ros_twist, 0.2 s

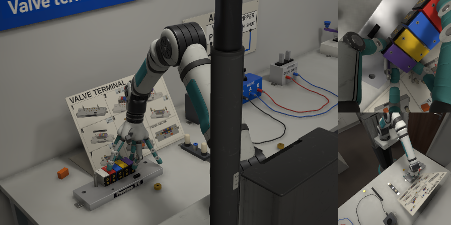R 618 -74 60, -2 23 -97, 98 -19 -7, 48, tips 0 -33 146, 89 -29 145, 21 30 147, -15 21 144, -99 -32 140. Base. Camera -527 703 935, 68 -57 -45, -66 -75 -3

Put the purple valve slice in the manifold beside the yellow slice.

twist: {linear: {x: -0.001, y: 0.000, z: -0.002}, angular: {x: 0.00, y: 0.00, z: 0.00}}
gripper: {position: 0.033}
thumb: {thumb_x: 0.000, thumb_y: -0.015, thumb_z: 0.004}
index: {index_x: 0.000, index_y: 0.000, index_z: 0.000}
middle: {middle_x: 0.005, middle_y: 0.020, middle_z: 0.005}
ring: {ring_x: 0.000, ring_y: 0.000, ring_z: 0.000}
little: {little_x: 0.000, little_y: 0.000, little_z: 0.000}
cmd_vel: {linear: {x: 0.000, y: 0.000}, angular: {z: 0.00}}
